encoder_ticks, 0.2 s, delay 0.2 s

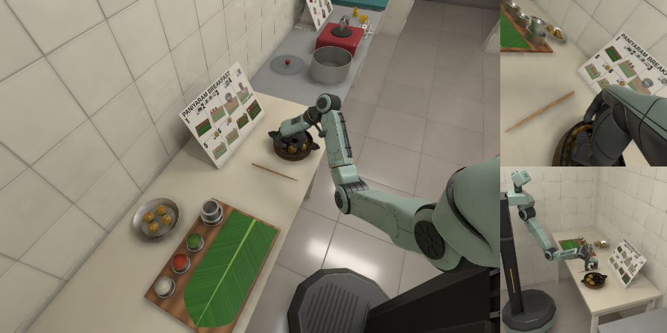R joints 53 34 85 35 -103 -59, 536 -403 83, 0 -1 -100, 95 32 -1, 10, tips 23 36 128, 24 76 129, 8 53 88, -13 49 78. Torso joints 580. Base. Camera 305 324 950, 31 -51 -80, -88 -46 -4
2650,2435,3019,2451,877,1380,10,23,36,128,24,76,129,8,53,88,-13,49,78,580,0,0,2048

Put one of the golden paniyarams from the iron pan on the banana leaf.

2666,2460,2935,2440,911,1344,26,22,25,129,22,88,131,8,52,90,-13,49,79,580,0,0,2048
